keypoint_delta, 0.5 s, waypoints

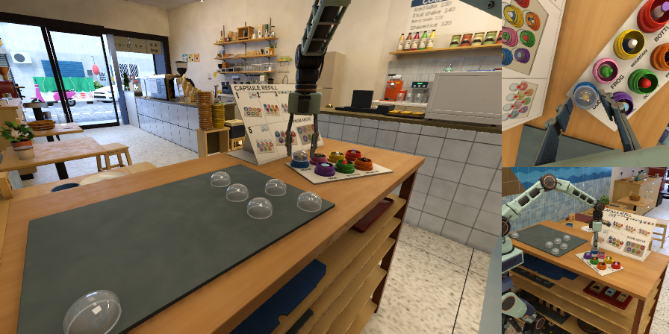R 167 210 729, 1 100 1, 96 0 -27, 61. Base. Camera 272, 0 35 94, 100 -1 0

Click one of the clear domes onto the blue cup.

R500507500500500499500500500 B500500500
